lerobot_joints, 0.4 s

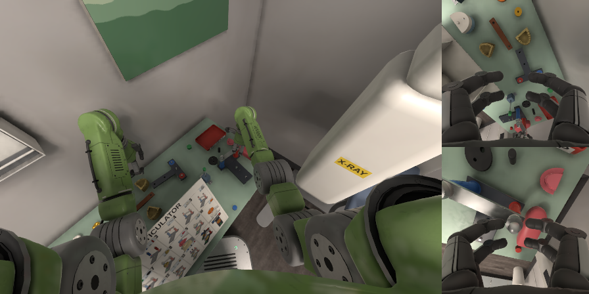R joints -3 13 49 26 35 -108 66, 590 -174 904, 0 0 -100, 88 -48 0, 30, tips 19 -23 131, 18 23 130, -18 22 130, -18 -22 130. L joints 14 -30 96 48 118 150 -67, 451 291 1063, 1 0 -100, 99 16 1, 37, tips 18 26 130, 18 -26 131, -18 -26 130, -18 26 130. Torso joints 820. Base. Head -7 56. Camera 105 -8 1655, 56 -7 -83, -12 -99 0
{"right_j1.pos": -2.7, "right_j2.pos": 13.2, "right_j3.pos": 49.5, "right_j4.pos": 26.4, "right_j5.pos": 34.7, "right_j6.pos": -108.4, "right_j7.pos": 65.8, "right_grip.pos": 24, "right_thumb_x.pos": 18.5, "right_thumb_y.pos": -23.1, "right_thumb_z.pos": 130.6, "right_index_x.pos": 18.4, "right_index_y.pos": 23.2, "right_index_z.pos": 130.5, "right_middle_x.pos": -18.4, "right_middle_y.pos": 21.9, "right_middle_z.pos": 130.4, "right_ring_x.pos": -18.4, "right_ring_y.pos": -22.0, "right_ring_z.pos": 130.4, "left_j1.pos": 14.3, "left_j2.pos": -29.6, "left_j3.pos": 95.7, "left_j4.pos": 48.0, "left_j5.pos": 118.1, "left_j6.pos": 150.3, "left_j7.pos": -67.4, "left_grip.pos": 29, "left_thumb_x.pos": 18.2, "left_thumb_y.pos": 26.4, "left_thumb_z.pos": 130.2, "left_index_x.pos": 18.4, "left_index_y.pos": -26.2, "left_index_z.pos": 130.5, "left_middle_x.pos": -18.4, "left_middle_y.pos": -25.8, "left_middle_z.pos": 130.3, "left_ring_x.pos": -18.4, "left_ring_y.pos": 25.7, "left_ring_z.pos": 130.4, "t1.pos": 819.7, "forward.pos": 0.0, "left.pos": 0.0, "turn_left.pos": 0.0, "pan.pos": -6.9, "tilt.pos": 55.7}

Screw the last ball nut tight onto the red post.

{"right_j1.pos": -2.4, "right_j2.pos": 19.7, "right_j3.pos": 40.4, "right_j4.pos": 29.2, "right_j5.pos": 35.1, "right_j6.pos": -108.8, "right_j7.pos": 12.0, "right_grip.pos": 24, "right_thumb_x.pos": 18.5, "right_thumb_y.pos": -23.0, "right_thumb_z.pos": 130.6, "right_index_x.pos": 18.4, "right_index_y.pos": 23.0, "right_index_z.pos": 130.8, "right_middle_x.pos": -18.4, "right_middle_y.pos": 22.0, "right_middle_z.pos": 130.5, "right_ring_x.pos": -18.4, "right_ring_y.pos": -22.1, "right_ring_z.pos": 130.4, "left_j1.pos": 14.3, "left_j2.pos": -29.6, "left_j3.pos": 95.5, "left_j4.pos": 48.0, "left_j5.pos": 118.2, "left_j6.pos": 150.2, "left_j7.pos": -67.3, "left_grip.pos": 29, "left_thumb_x.pos": 18.2, "left_thumb_y.pos": 25.6, "left_thumb_z.pos": 129.4, "left_index_x.pos": 18.4, "left_index_y.pos": -25.7, "left_index_z.pos": 129.9, "left_middle_x.pos": -18.4, "left_middle_y.pos": -25.3, "left_middle_z.pos": 130.0, "left_ring_x.pos": -18.4, "left_ring_y.pos": 25.9, "left_ring_z.pos": 130.4, "t1.pos": 820.2, "forward.pos": 0.1, "left.pos": -0.1, "turn_left.pos": 0.0, "pan.pos": -6.8, "tilt.pos": 55.7}
